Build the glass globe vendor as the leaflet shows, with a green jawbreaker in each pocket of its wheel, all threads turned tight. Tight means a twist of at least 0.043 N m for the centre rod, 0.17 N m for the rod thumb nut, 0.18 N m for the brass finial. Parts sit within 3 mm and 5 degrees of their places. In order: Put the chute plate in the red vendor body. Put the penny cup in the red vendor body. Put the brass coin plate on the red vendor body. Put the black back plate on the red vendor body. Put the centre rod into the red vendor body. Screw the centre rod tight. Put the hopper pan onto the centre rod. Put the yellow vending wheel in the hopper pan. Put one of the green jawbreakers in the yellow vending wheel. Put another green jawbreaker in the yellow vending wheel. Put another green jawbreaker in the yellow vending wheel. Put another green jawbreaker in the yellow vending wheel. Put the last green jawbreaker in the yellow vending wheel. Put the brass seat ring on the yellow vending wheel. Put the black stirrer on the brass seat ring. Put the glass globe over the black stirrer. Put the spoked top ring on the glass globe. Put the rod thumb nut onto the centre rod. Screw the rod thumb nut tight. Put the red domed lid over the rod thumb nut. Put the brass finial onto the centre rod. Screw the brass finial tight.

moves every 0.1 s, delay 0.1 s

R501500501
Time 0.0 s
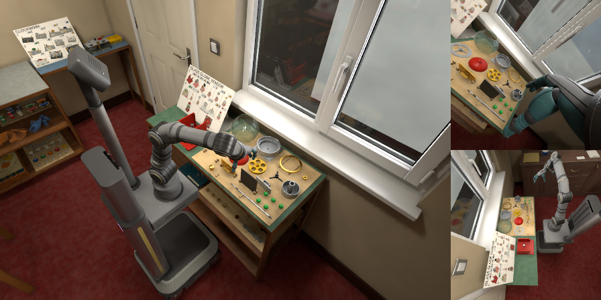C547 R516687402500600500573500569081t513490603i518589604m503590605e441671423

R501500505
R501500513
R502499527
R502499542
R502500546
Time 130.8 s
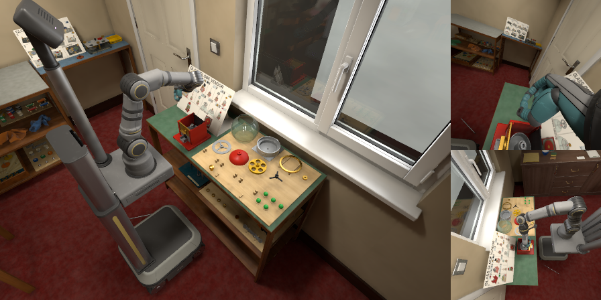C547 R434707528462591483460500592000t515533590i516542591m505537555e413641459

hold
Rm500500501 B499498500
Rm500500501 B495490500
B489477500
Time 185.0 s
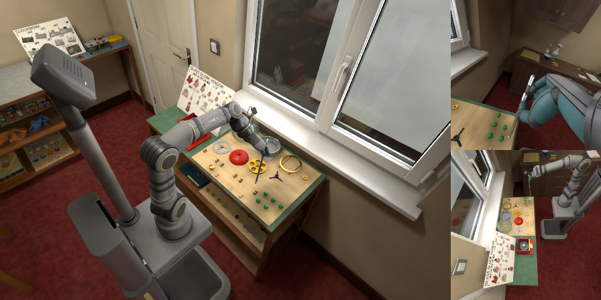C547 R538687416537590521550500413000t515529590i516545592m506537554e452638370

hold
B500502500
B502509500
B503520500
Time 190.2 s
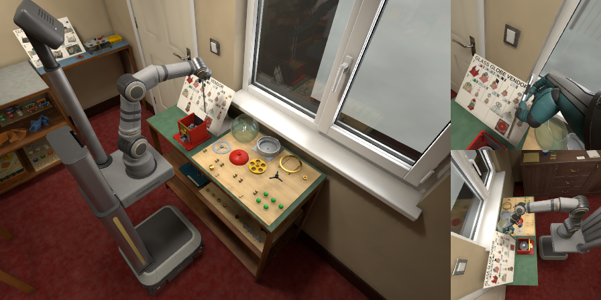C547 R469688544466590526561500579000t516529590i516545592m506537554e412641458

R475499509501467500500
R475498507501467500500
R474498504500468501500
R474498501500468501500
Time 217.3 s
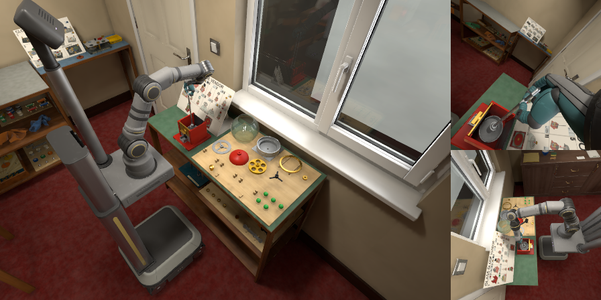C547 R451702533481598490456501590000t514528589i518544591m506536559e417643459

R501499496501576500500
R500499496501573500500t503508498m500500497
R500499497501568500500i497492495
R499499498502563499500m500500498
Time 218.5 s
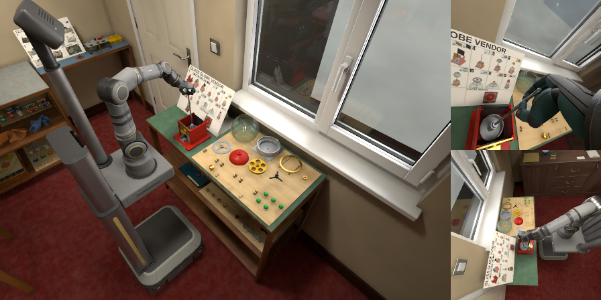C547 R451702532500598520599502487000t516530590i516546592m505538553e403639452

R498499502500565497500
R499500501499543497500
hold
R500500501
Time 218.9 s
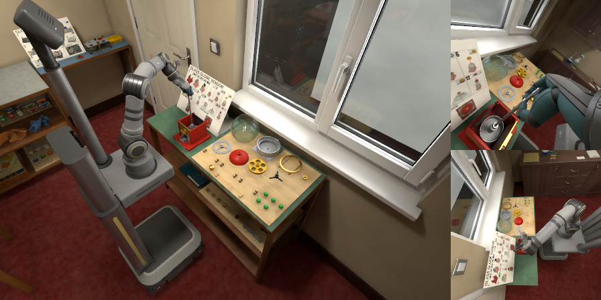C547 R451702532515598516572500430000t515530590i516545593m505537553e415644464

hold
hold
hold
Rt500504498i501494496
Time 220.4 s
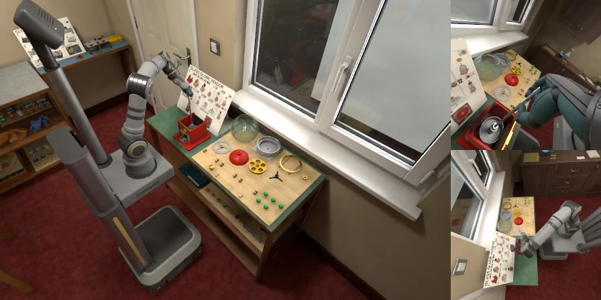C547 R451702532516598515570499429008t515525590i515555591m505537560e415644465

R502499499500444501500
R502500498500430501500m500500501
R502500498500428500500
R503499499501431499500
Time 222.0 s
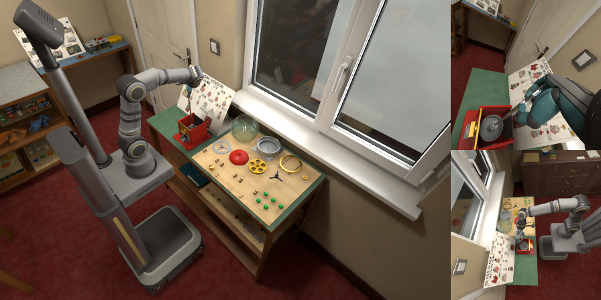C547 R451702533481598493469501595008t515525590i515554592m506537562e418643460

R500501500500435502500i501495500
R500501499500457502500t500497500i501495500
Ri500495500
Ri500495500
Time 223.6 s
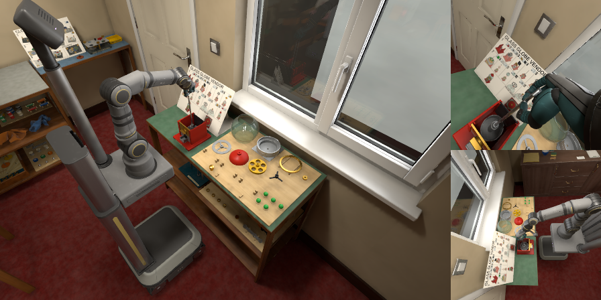C547 R451702532483598513567502574000t514529589i516545592m506537555e397638444

R498500499501556499500
R498500499500558498500
R498500500500563498500
R498500500500569497500t502507497i502490495m500501499
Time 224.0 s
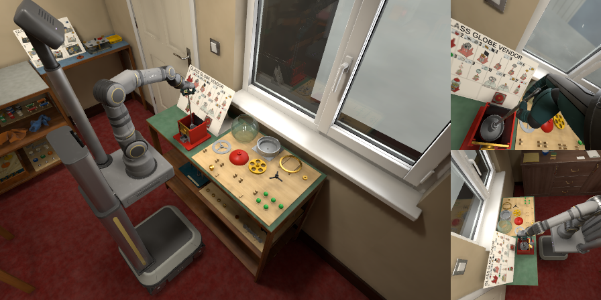C547 R451702532493598520597502522000t515530589i516545592m506537554e396638447

R498499501501574497500t501503499i501495498
R498499502501577497500t499500500i500500501m500500501e565520555
R498499502500563497500t500499500i500501500m500499501
R499500501499541498500t500498500i500502499
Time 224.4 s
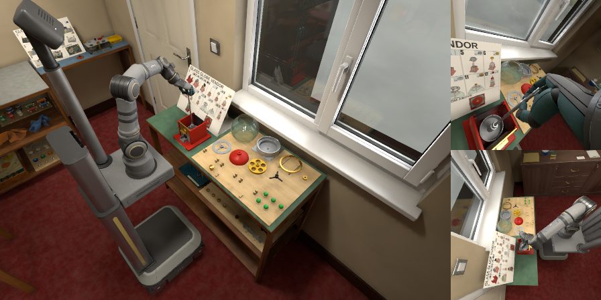C547 R451702532510598519585501447000t514529590i516546593m506537553e413642461

Rt501497500i500502499
Rt500496500i500503500
R501500499500488500500t500496500i499507499m500500503
R502499500500463500500t500499501m500500505
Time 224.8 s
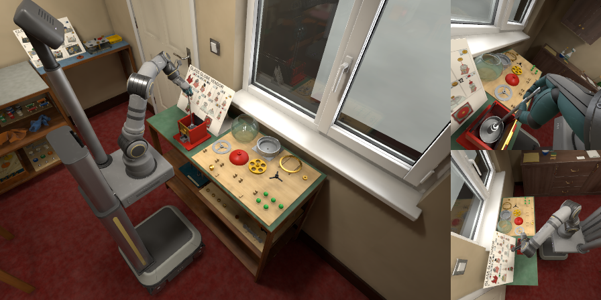C547 R451702532516598515569500428005t515526590i515549592m506537554e416644465

R502499499500442500500t500500501i499504500m500500505
R502499498500430500500m500500505
R502500499500428500500
R503499499501432499500i500499500m500500503
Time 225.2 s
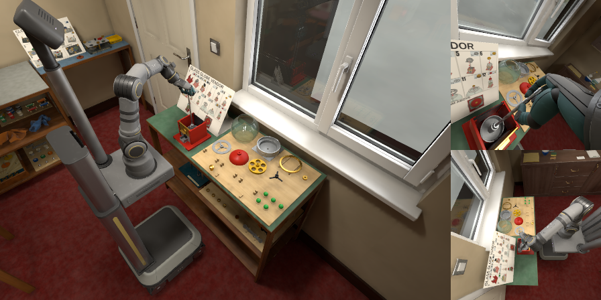C547 R450703532500598520599502489008t515525591i514555592m506537561e400638451

R504497500502436498500
R505495501503441498500
R505495501503444498500
R505496502503445499500
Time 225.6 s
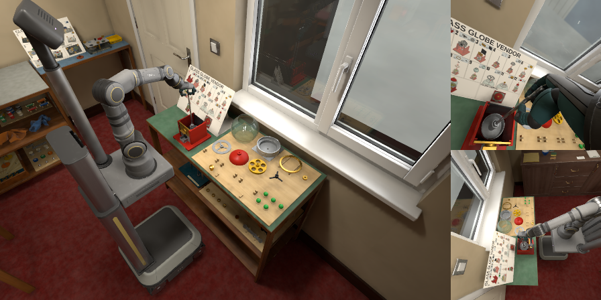C547 R450703532489598517588502547008t515525591i515554592m506537562e394638444

R504498502502443499500
R504499502502441500500
R503499503502436500500
R502499504502430500500
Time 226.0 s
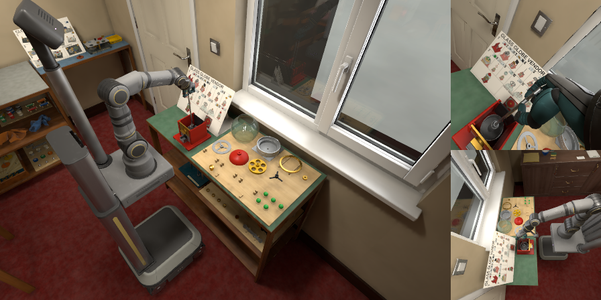C547 R451703532480598506537502593007t515525591i515554592m506537562e402638447

R501498504502425501500
R500499503502423501500i500499500
R500500502501422502500t500504500i501495500
R499500501500422502500
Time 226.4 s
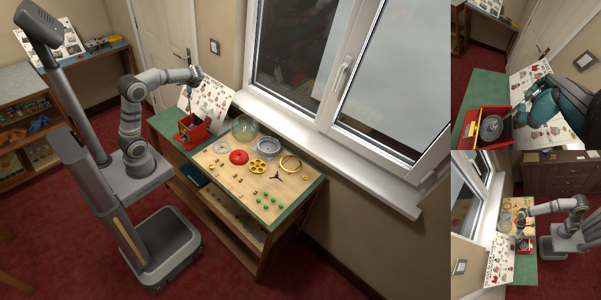C547 R451702533482598491457501590006t515526591i515552592m506537562e418643461

R500500499500437502500i501495500
R500500499500460502500t500498500i501495500
Ri500495500
R500500499t500497500i500495500
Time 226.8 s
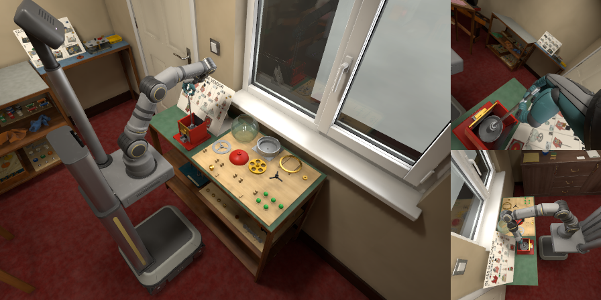C547 R451702533488598483417499556002t515527591i516547592m506537562e428652470

R501500499500512500500t500502499i500499499
R502500499500537500500t501506498i501497497m500500498
R503500498500558500500t501509496i502494495m500500497
R502499497500571500500t501509496i502493495
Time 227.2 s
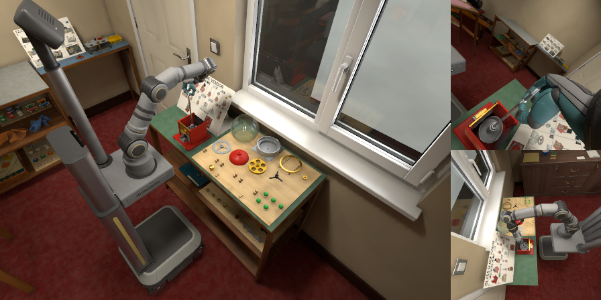C547 R451702533485598485428500570000t515528590i516545591m506537561e424647465

R502499496500576500500i501492496m500500497
R501499496500578500500m500500497
R500499496501576500500t503508497
R500499496501572500500m500500497
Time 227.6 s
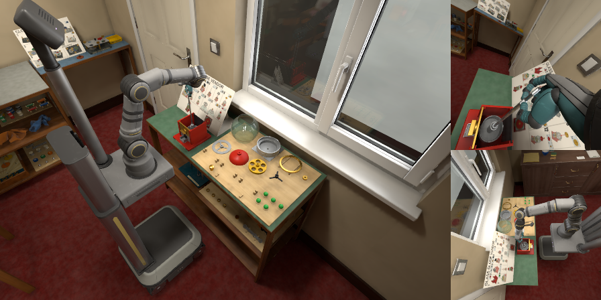C547 R451702533479598499502501600000t513529590i518544591m506537558e407639451

R500499497502567500500
R499499498502561499500
R499499499502557499500m500500498
R498499499501555499500
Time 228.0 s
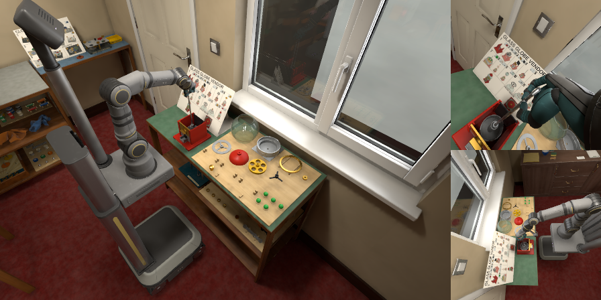C547 R451702532483598513568502573000t514530590i518545592m506537555e396638444

R498500500501556499500
R498500500500558499500m500501499
R498500501500564498500
R498500501500570497500
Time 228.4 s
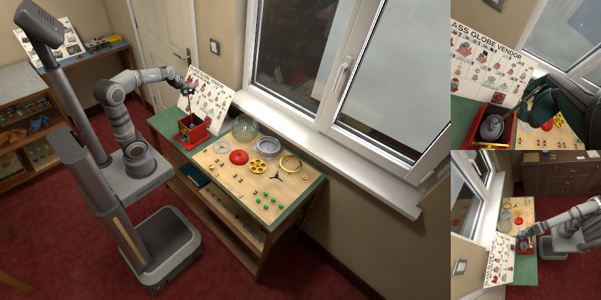C547 R451703532493598520598503521000t514530590i518545592m506537553e396638447

R498499502500575497500
R498499502501576497500
R499499502500561497500
R499499502499538497500t504507497i500490494e532518533
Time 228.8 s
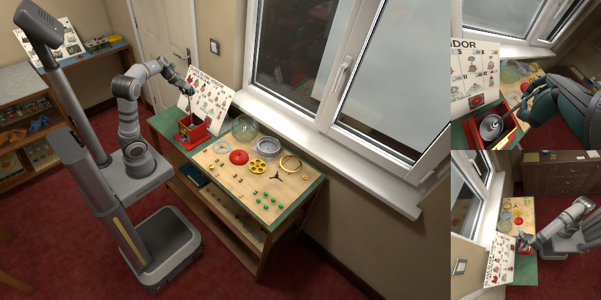C547 R451702532510598519584502445000t514530590i518545592m506538553e413642461

hold
hold
R500500501
R501500501500501500500
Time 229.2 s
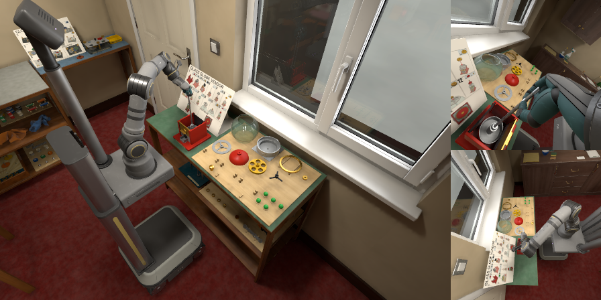C547 R451702531516598514569499427000t515530590i516545592m506538553e417645465

hold
Rt502507497i502491495
Rt501503499i501496498
Rt500499500i500501500
hold
Rt500498500i499502500
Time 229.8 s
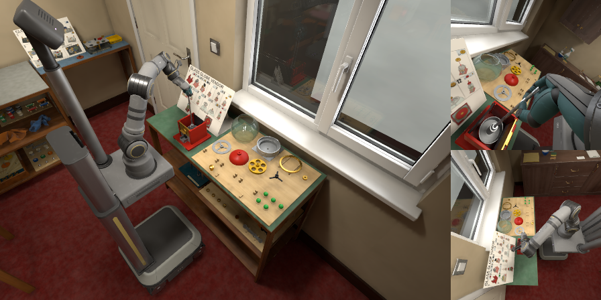C547 R451702532516598514568499427001t515529590i515547592m506538553e417645465

R501500501t500498500i499502500
Rt500496500i499504500
Rt500496500i499507499m500499504
Rt500498500m500499506
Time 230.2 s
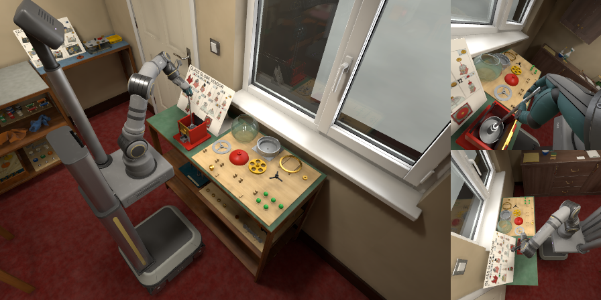C547 R451702532516598514568499427006t515525590i515551592m506537554e417645465

Ri500503499m500499506
Rm500500505
R501499499500483500500
R502499499500460501500m499500502
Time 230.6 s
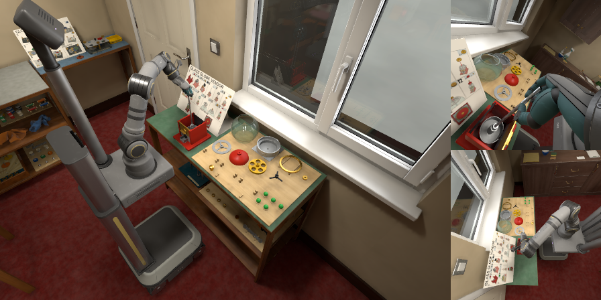C547 R451702532516598515571500429008t515525590i515554591m506536561e417644465

R502499499500440501500
R501500498500429500500m500500501
R502500499500428499500
R503499499501432499500
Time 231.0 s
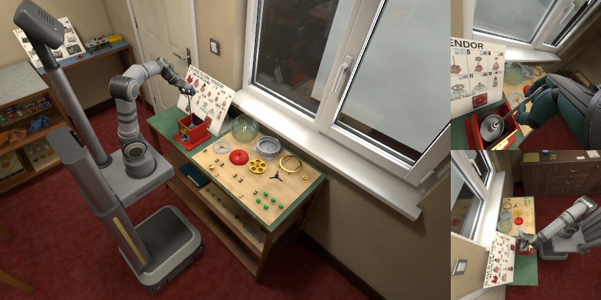C547 R450703532500598520600502491008t515525590i515554591m505536562e400638450

R504497500502437499500
R505495501503441498500
R505495501503444498500
R505496502503445499500
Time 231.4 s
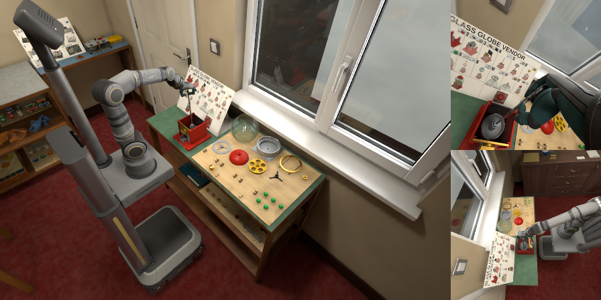C547 R450703532487598516584502555008t515525590i515554591m505536562e394638444

R504498502502444500500
R503499503502441500500
R502499503502435500500
R501499504502429500500
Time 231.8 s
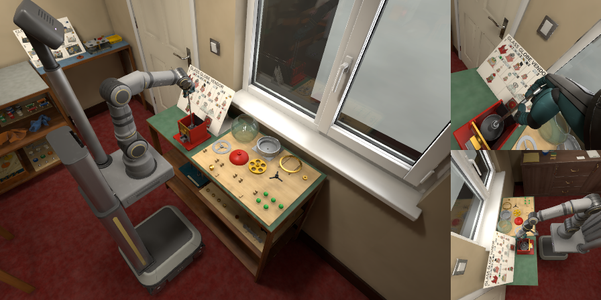C547 R451703532480598504526502596008t515525590i515554591m505536562e403638448

R501499504502425501500
R500499503502423501500i500499500
R500499502501422502500t499504500i500495500
R499500500500422502500
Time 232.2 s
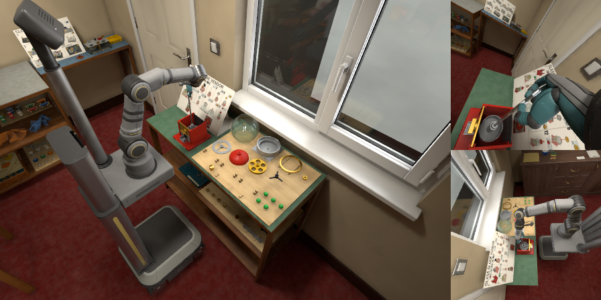C547 R451702533483598488446501584005t515527590i515552591m506536562e419644461

R500501499500439502500t500504500i501495500
R500501499500462502500t500497500i500495500
Ri500495500
Rt500497500i501495500
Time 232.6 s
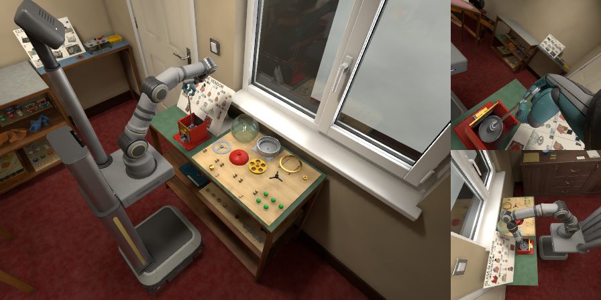C547 R451702532488598483416499555003t514526590i515547592m506536562e429652470

R501499499500515500500i500499500
R502499499499539500500t500502499i500498498
R502499498500560500500t501506498i501495497m500500498
R502499497500572500500t501509496i502492495m500500497
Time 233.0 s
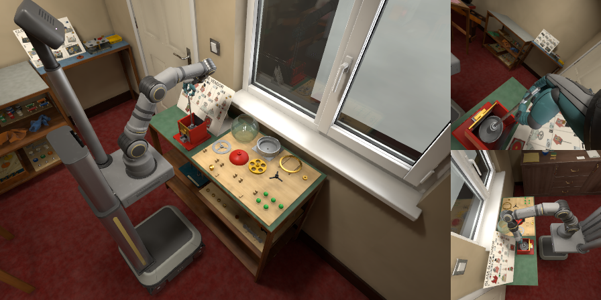C547 R451702533482598488444500583000t515528589i516544591m506536561e424647465

R502499497500576500500
R502499496501578500500t501508497i501492496m500500497
R501499496501575500500
R500499496501572500500t502508497m500500497
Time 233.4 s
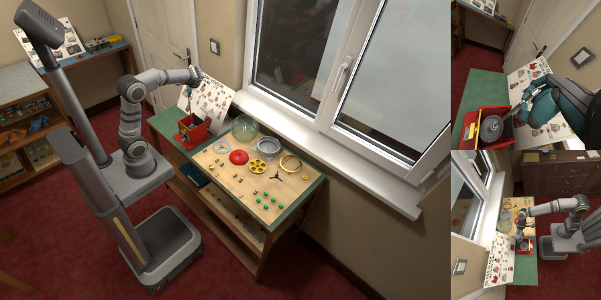C547 R451702533479598502514501599000t514529589i516544591m506537558e407639451

R500499497501567500500i502491495
R499499497502561499500
R499499498502557499500m500500498
R498500498501555499500
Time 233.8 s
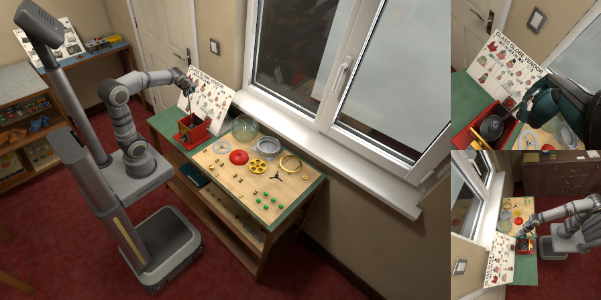C547 R451702532485598515574502567000t514529590i516545592m506537556e396638444

R498500499501556499500
R497501499500559498500m500501498
R497501500500564498500
R497500500500570498500t502506497i502492495
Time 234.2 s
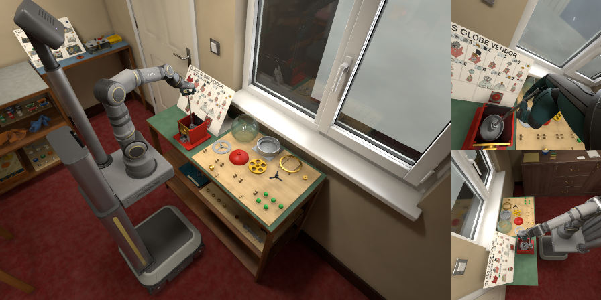C547 R451703532497598520600502501000t514530589i516545592m506538553e396638447

R498499501501575497500t501502499i501496498m500500501
R498499502501576497500t500499500i499500500m500499501
R499499502500559496500t499498500i499501500
R499500501499536497500t500498500i500502500
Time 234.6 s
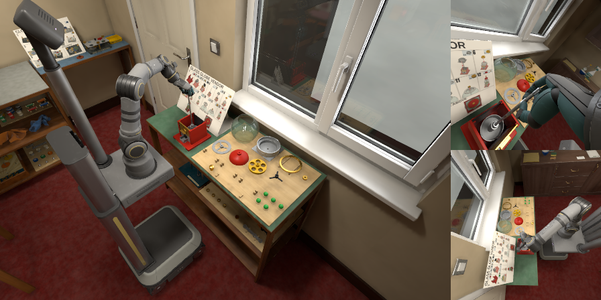C547 R451702532512598518578502438001t514529589i515547592m506537554e413642461

Rt500497500i500502499
R500500500499505499500t500495500i499505499m500500501
R501500500500483500500t500497501i498507500m500500504
R502499500500459501500t500499501i499506500m500500505
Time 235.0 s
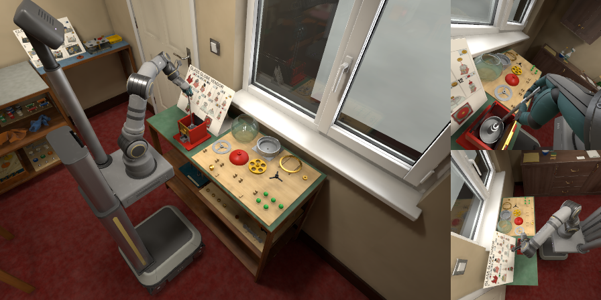C547 R451703532515598515572500430007t514524589i515552591m506537556e416644464

R502499499500439501500i500502500m500500505
R501499498500428500500m500500504
R502500498500428499500
R503499499501432499500m500500502
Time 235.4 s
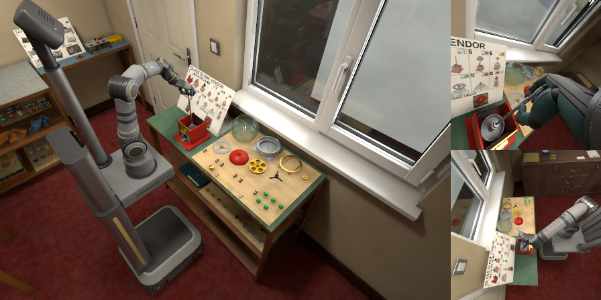C547 R450703532497598520600502502008t514525590i515554591m506536561e399638450

R504497500502438498500t501500500
R505495501503442498500
R505495501503445498500
R505497502503445499500
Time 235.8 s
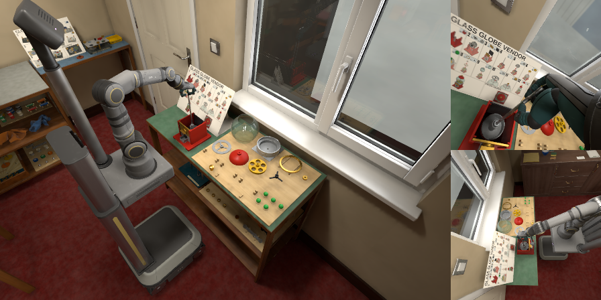C547 R450703532487598516583502556008t515525590i515554591m506536562e394638444

R505498502502443500500
R504499503502440500500
R503498504502434500500
R501498504502429500500
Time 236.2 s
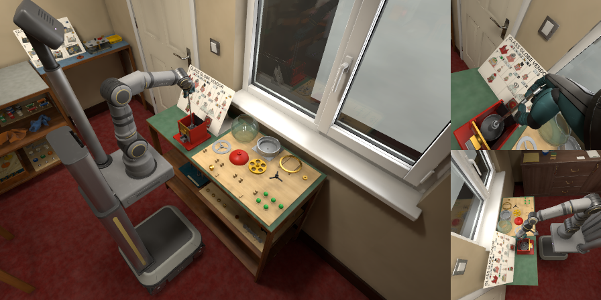C547 R451703532480598505533502594008t515525590i515554591m506536562e403638448

R500498504502425501500
R500499502502423501500t500501500i500499500
R500500501501422502500t500505500i500495500
R499501500500423502500
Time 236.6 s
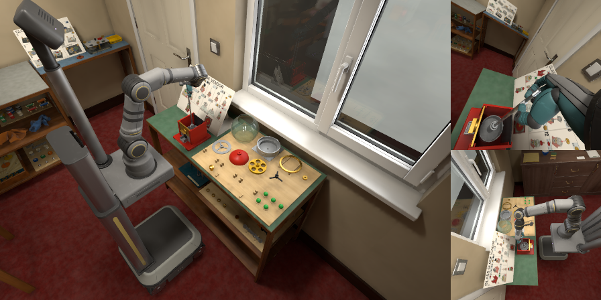C547 R451702533483598488444501583004t515527590i515551592m506536562e419644461

R500501500500441502500i501495500
R500501499500464501500t500497500i501495500
R500500499i501495500
R500500499500496500500i500495500
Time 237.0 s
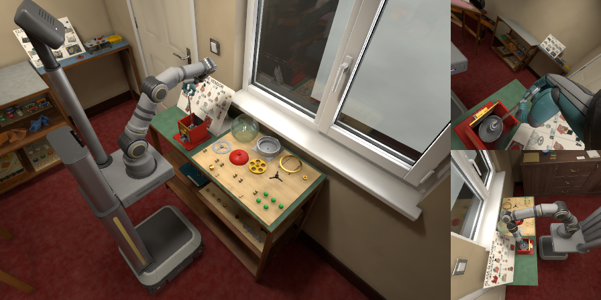C547 R451703532488598483416500554002t515526590i516546592m506536562e428652471

R501499499500517500500t500501500i500499500
R502499499500542501500t500504499i500498498m500500499
R503499497500561501500t500508497i501495496m500500497
R503499497500572501500t501509496i502493495
